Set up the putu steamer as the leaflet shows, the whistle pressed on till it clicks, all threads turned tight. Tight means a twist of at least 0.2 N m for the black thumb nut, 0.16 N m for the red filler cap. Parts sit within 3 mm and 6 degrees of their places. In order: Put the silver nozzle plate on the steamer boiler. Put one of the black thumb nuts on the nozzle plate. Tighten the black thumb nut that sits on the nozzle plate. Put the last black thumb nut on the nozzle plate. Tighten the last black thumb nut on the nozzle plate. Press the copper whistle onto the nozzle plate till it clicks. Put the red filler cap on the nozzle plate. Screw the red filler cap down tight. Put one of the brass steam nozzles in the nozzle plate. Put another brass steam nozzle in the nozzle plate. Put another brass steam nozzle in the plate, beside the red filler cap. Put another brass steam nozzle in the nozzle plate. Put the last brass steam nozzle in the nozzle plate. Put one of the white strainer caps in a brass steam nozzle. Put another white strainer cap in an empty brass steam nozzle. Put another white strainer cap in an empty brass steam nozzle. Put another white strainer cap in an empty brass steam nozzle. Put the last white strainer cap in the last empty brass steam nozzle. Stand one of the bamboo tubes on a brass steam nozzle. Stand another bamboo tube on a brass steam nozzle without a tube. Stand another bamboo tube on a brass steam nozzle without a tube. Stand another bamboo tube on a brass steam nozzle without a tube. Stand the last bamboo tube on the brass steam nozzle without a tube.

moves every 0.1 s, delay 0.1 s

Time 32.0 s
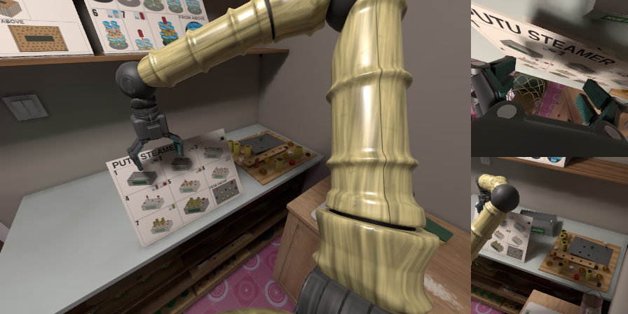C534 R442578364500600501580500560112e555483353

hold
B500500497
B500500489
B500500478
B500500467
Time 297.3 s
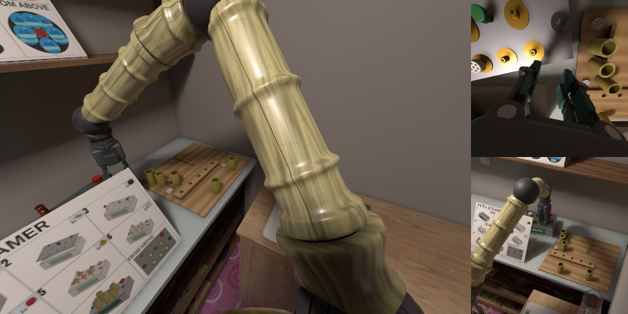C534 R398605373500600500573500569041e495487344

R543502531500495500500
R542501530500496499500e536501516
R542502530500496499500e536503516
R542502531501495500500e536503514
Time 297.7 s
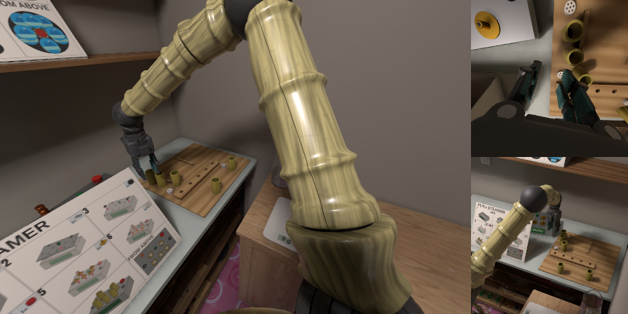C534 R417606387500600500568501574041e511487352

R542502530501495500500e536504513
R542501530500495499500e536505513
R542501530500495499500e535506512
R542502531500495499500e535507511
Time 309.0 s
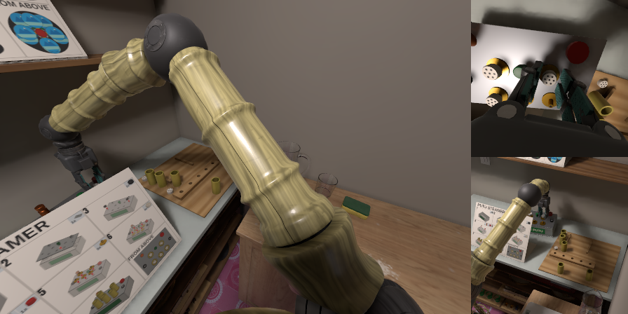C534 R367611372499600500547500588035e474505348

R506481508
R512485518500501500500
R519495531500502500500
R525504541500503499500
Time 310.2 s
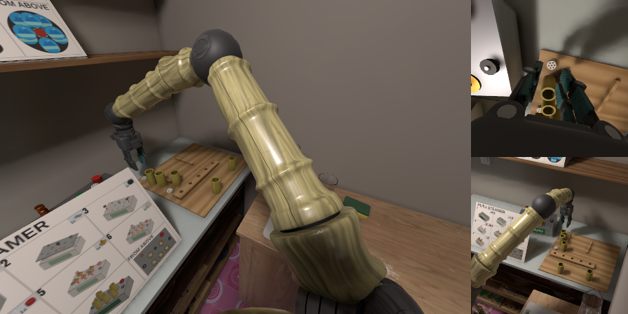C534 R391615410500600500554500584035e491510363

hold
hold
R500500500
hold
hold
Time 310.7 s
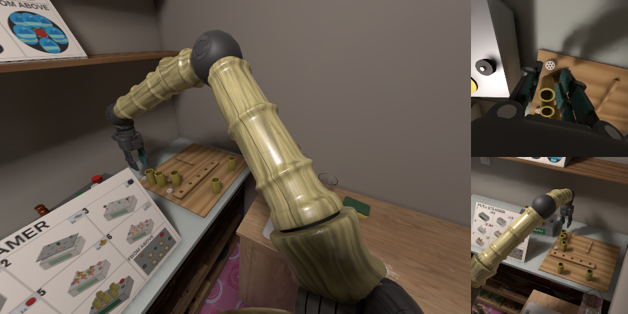C534 R391615410500600500554500584035e491510364

hold
R499513501
R499527501
R499536501
R500535500
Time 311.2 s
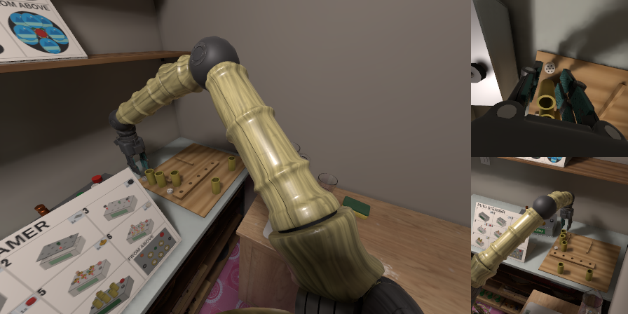C534 R391623410500600500554500584035e489513364

R501530499
R500521499e496511505
R500511500500500500500e499508504
R500503500e500503502
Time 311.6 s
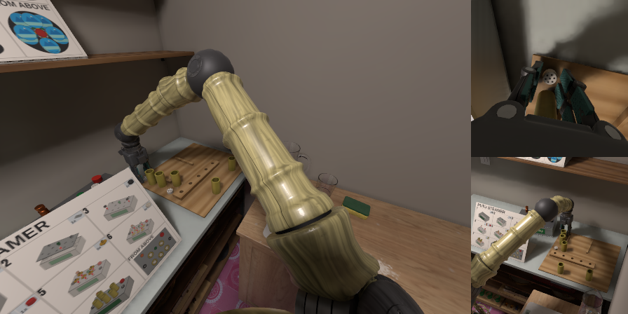C534 R391635410500600500554500584035e486519367

hold
R500499499500500500465
hold
hold
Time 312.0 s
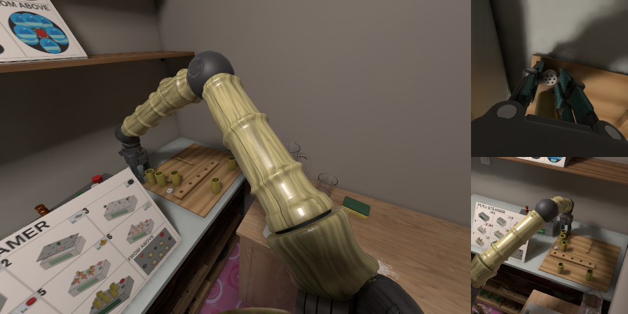C534 R391635410500600500554500584025e486519367

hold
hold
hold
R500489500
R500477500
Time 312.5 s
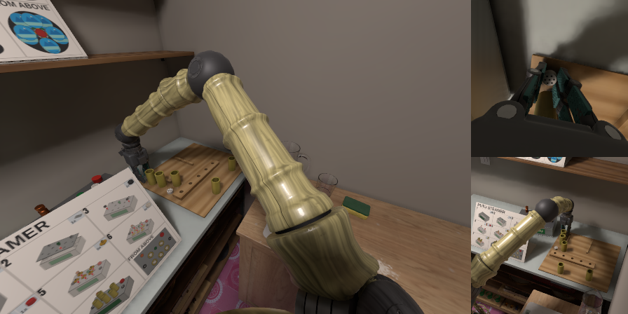C534 R391634410500600500554500584024e486519367

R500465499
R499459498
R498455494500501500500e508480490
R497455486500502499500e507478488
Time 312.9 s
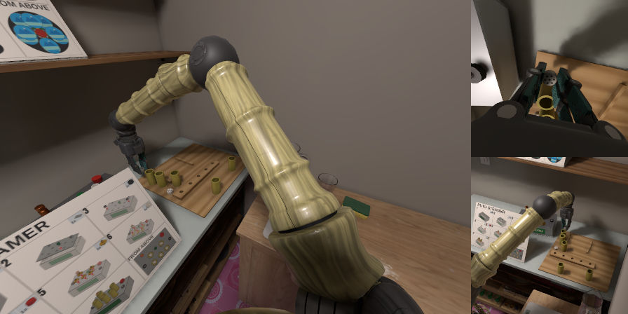C534 R391618410500600500554500584024e489512364

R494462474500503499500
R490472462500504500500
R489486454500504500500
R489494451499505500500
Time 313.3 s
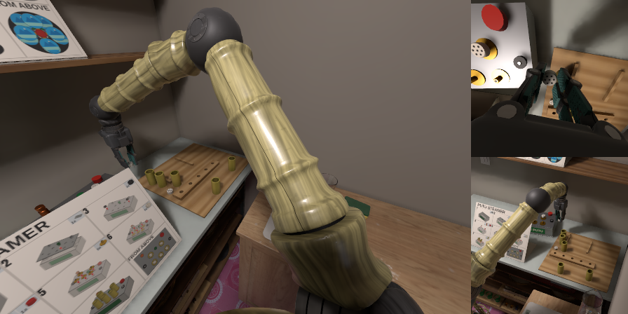C534 R387604394500600501559500581024e490499354

R489498451499505500500
R489499451499505500500e491486479
R489499450499504499500e490488479
R489499452500504500500e490488478
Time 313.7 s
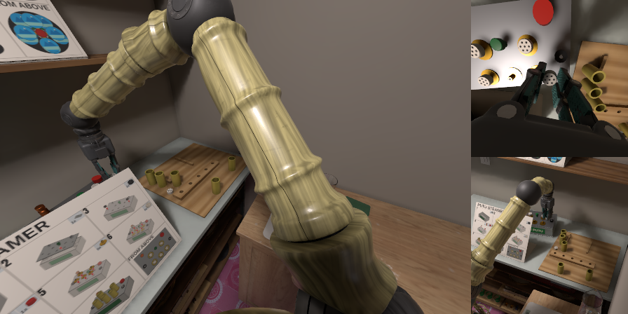C534 R383603375500600500564500576024e487494347

R490502457500504500500
R492505464
R495509476499501500500
R498511487
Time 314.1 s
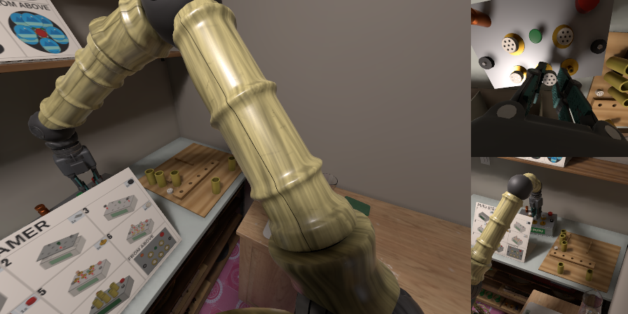C534 R379604357500600501568499574024e482489338

R500508495
R500503499
hold
hold
hold
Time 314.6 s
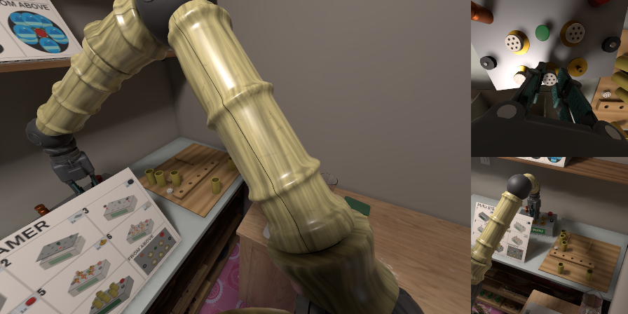C534 R379607355500600500568500573024e480490336

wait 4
R500501500
R500503500
R500504500
R500504499
R500504499
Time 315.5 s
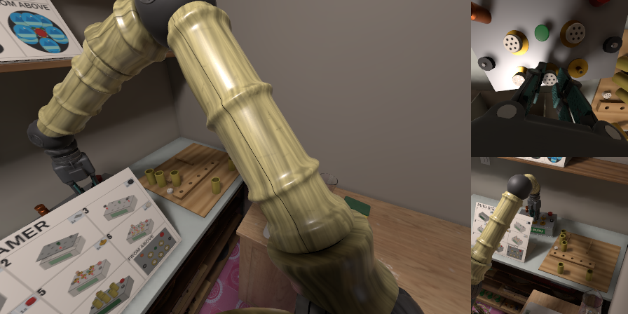C534 R379609355500600500568500573024e480490337

R500504500
R500504500
R499504500
R499504499
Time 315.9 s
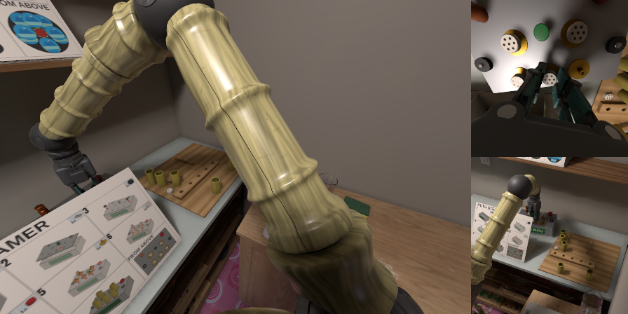C534 R379611355500600500568500573024e479491337

R499504499
R500503500
R500500500
hold
hold
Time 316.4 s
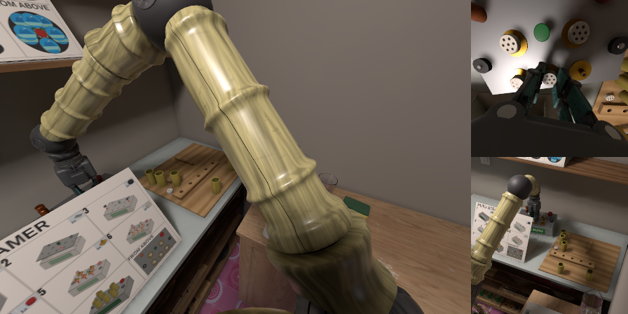C534 R378611355500600500568500573024e478491337

hold
hold
hold
R500500500500500500512
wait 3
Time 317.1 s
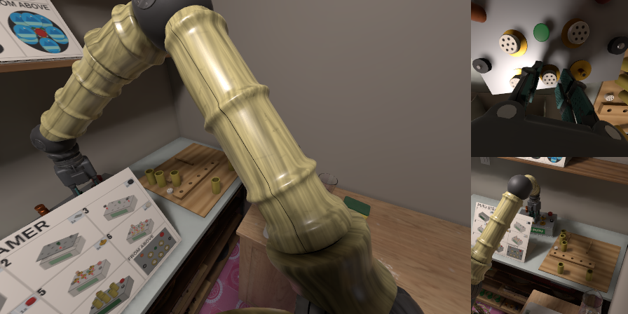C534 R378611355500600500568500573036e478491337

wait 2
R500492500
R500483500500500500496
R502475501500499500500
R506473504500496500500
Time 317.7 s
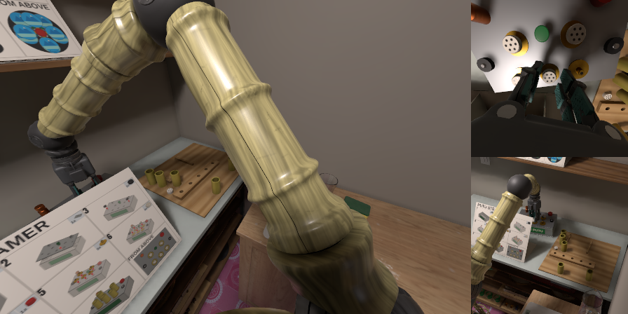C534 R378608355500600500568500573035e480490336

R519483514500489500500
R532497523500481500500e533499525
R538506527500477500500e538505532
R538508527500475500500
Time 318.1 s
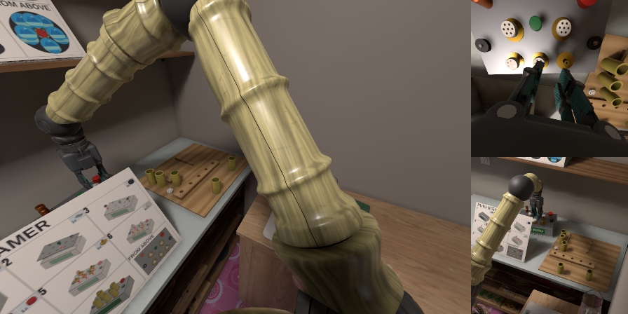C534 R388601363500600500551500586032e494488345

R538509526500473500500
R538508526500472500500
R538509527500473500500
R538509527500473499500e539515528
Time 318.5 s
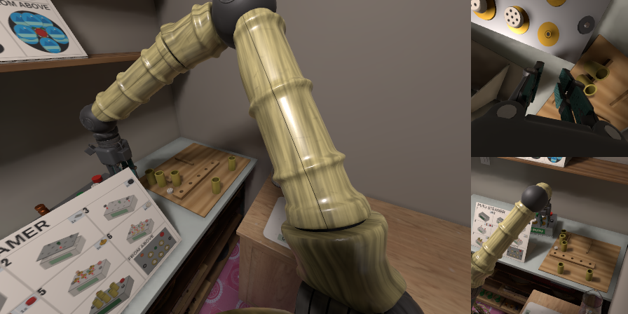C534 R405605375499600500512500599032e512492357

R536510526500475499500e538516526
R535512525500478500500e535515521
R527515519500485500500e524513516
R517517511500491499500e512511511
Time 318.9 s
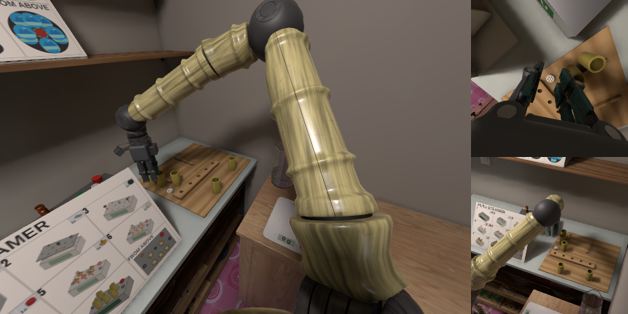C534 R421610386499600500476500597032e526499367

R506511505
R501504501501499500500
hold
hold
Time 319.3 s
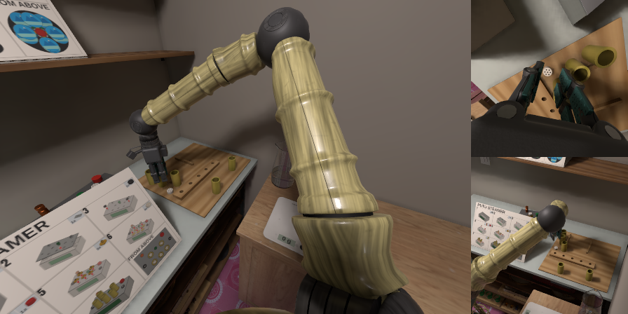C534 R424614388500600500471500596032e528500369

hold
hold
hold
R500508499
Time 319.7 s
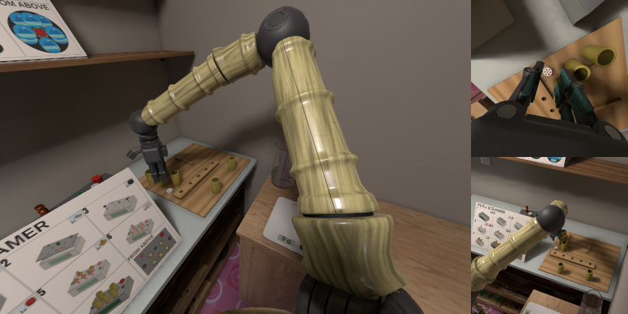C534 R424614388500600500471500596032e527500368

R499518500
R499526500
R500529500
R500529499e491514508
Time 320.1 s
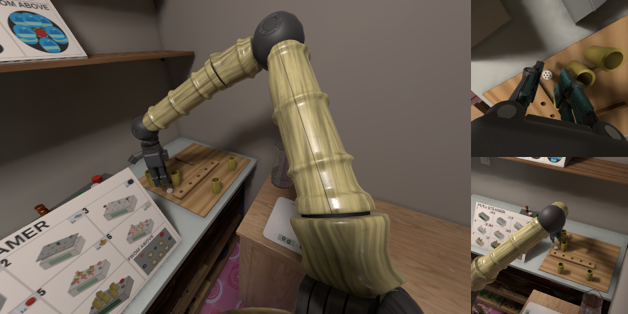C534 R424621388500600500471500596032e525502370

R500527499
R500521499500500500500
R500514499
R500507500
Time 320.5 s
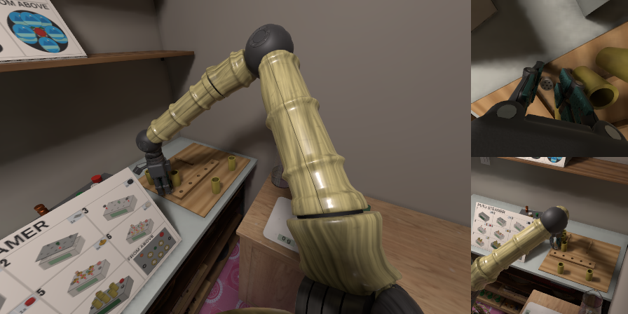C534 R424633388500600500471500596032e520508373

hold
hold
R500499499500500500468
hold
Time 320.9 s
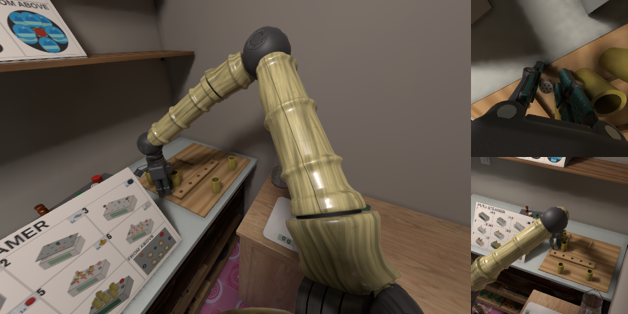C534 R424635388500600500471500596032e520508373

hold
hold
R500500500
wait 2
R500494500
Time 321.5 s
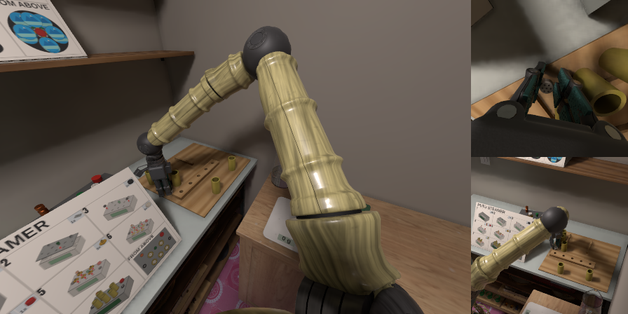C534 R424634388500600500471500596026e520508373

R500487500
R500480500
R498473499
R494465498500502500500e508487493
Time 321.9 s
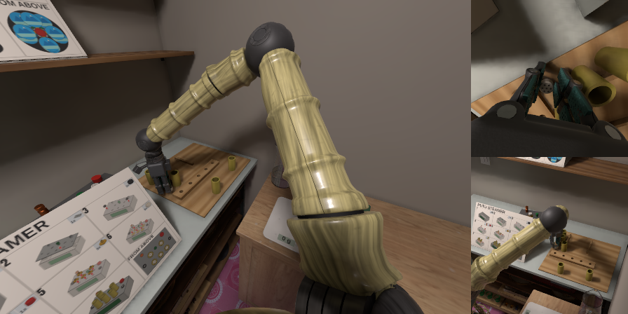C534 R424629388500600500471500596026e522506372

R488459495500505500500e503485490
R475463490500510499500e485485486
R461472485500514499500e468488483
R452482482500516500500e458492481
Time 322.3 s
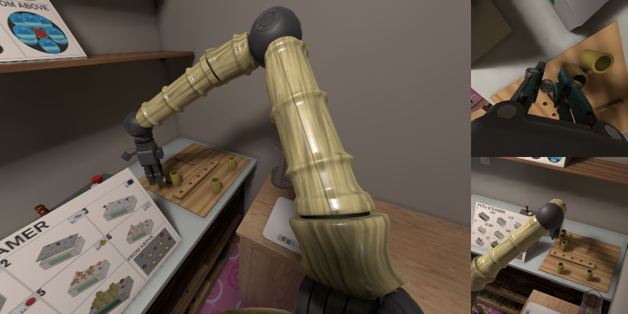C534 R418614386500600500479500598026e521500367

R450487481500517500500e455495481
R450488481500517500500e455498480
R451489481500516501500e457499480
R455493482500514501500e461502482
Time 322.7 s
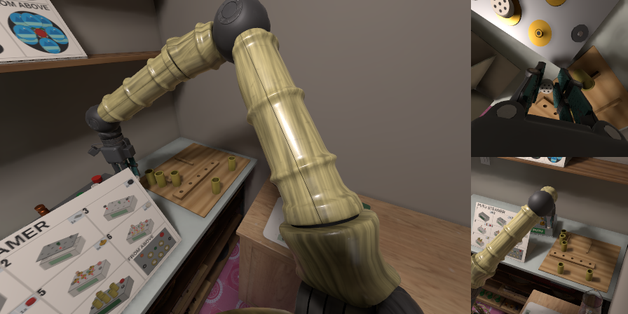C534 R397606378501600500504500600026e502497358

R462497485500511501500e466504485
R474504490500507501500e476506491
R486508495e486506497
R494507498500501500500e494504500
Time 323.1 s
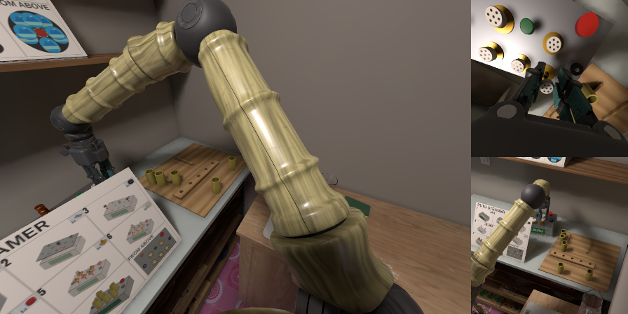C534 R379606371500600500522500598026e486499351

R499503499500501500500
hold
hold
hold
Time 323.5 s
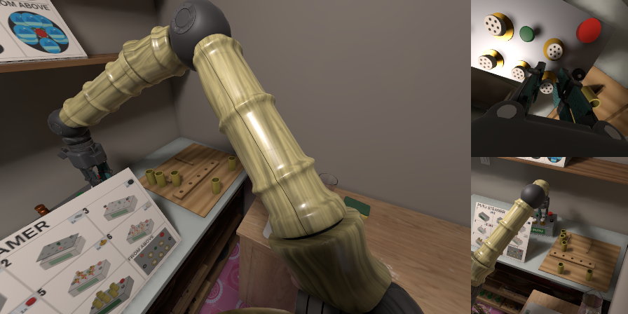C534 R379607371500600500523500597026e485500351

hold
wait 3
R500501500500500501500
R501503500
R501504500501500501500
